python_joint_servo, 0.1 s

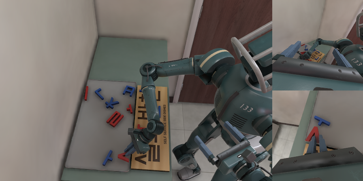R joints 71 33 -93 103 -149 76 87, 545 -115 872, 64 -6 -77, -10 -100 0, 11. L joints 50 37 0 122 -61 75 -13, 347 124 1291, 5 -100 -7, -100 -5 0, 110. Torso joints 400. Base. Camera 744 367 1946, -29 -58 -76, -91 42 2
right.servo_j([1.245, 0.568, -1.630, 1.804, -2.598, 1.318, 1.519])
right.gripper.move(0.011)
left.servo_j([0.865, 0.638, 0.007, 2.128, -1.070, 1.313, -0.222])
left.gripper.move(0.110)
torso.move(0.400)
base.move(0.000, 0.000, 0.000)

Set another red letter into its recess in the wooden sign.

right.servo_j([1.213, 0.546, -1.671, 1.941, -2.665, 1.440, 1.649])
right.gripper.move(0.000)
